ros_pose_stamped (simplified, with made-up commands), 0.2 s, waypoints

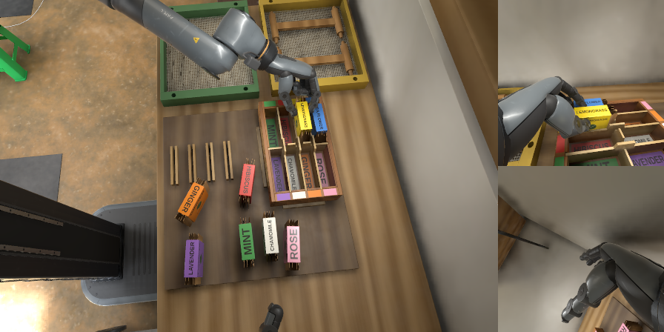R 530 -241 336, 75 66 0, 64 -72 -26, 96, tips 17 -13 122, 29 106 124, 6 107 125, -18 107 121. L 630 197 105, 17 -59 -79, -98 -19 -7, 11, tips 16 -27 123, 25 -64 124, 6 -45 63, -14 -42 56. Camera 471 -152 722, 3 34 -94, 99 -10 0
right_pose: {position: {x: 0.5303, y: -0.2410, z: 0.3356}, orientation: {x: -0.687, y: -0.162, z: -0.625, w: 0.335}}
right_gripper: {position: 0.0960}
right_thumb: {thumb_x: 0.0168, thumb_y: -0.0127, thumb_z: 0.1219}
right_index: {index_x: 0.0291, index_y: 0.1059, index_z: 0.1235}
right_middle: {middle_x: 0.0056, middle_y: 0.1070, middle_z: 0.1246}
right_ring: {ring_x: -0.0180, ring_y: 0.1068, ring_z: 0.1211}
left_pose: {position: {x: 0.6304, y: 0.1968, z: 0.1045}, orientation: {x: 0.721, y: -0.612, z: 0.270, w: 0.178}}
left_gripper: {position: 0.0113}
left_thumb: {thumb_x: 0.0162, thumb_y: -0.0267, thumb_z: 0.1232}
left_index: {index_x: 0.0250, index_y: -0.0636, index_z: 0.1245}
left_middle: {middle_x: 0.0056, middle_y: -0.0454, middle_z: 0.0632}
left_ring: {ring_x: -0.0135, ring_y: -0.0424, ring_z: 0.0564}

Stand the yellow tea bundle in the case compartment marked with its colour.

right_pose: {position: {x: 0.5304, y: -0.2413, z: 0.3355}, orientation: {x: -0.686, y: -0.162, z: -0.625, w: 0.335}}
left_pose: {position: {x: 0.6295, y: 0.1971, z: 0.1002}, orientation: {x: 0.722, y: -0.612, z: 0.271, w: 0.178}}
left_gripper: {position: 0.0000}
left_thumb: {thumb_x: 0.0178, thumb_y: -0.0366, thumb_z: 0.1211}
left_index: {index_x: 0.0242, index_y: -0.0552, index_z: 0.1221}
left_middle: {middle_x: 0.0056, middle_y: -0.0454, middle_z: 0.0631}
left_ring: {ring_x: -0.0134, ring_y: -0.0425, ring_z: 0.0563}
